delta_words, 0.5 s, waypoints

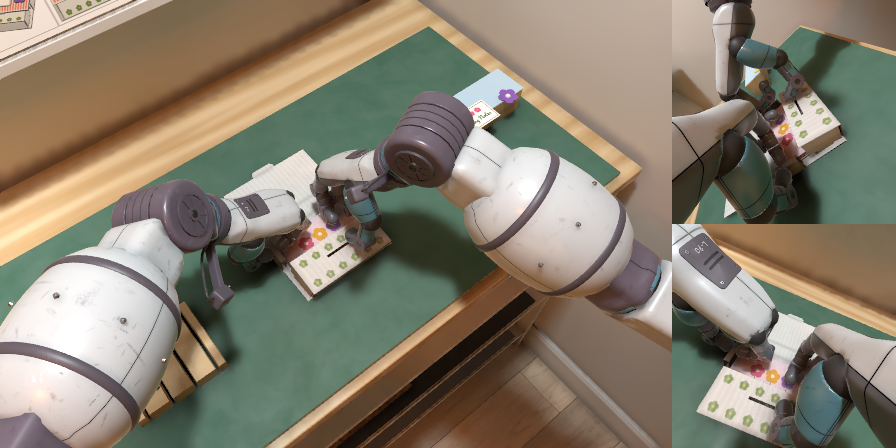R -6 743 461, -7 96 -26, -58 17 80, 13, tips 24 34 133, 26 82 135, 9 54 93. L -110 757 440, -5 99 14, -77 5 -63, 0, tips 26 -43 133, 28 -68 135, 9 -55 79. Base. Camera 1579, -2 84 54, 100 2 0

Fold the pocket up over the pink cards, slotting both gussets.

R up 1 near 1 tipaway 1 open 1t500500500i500499500m500500500 L down 6 tipaway 0 open 1t503486494i501510496m500500500 B500500500
